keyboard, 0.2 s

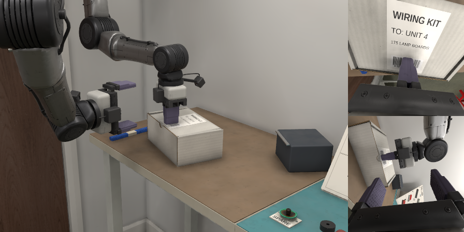R -114 308 983, 72 1 69, 0 -100 0, 94. L -7 385 1095, 1 100 1, 41 0 -91, 0. Base. Camera 480, 0 32 95, 100 0 0

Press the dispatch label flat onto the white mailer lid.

R> s1
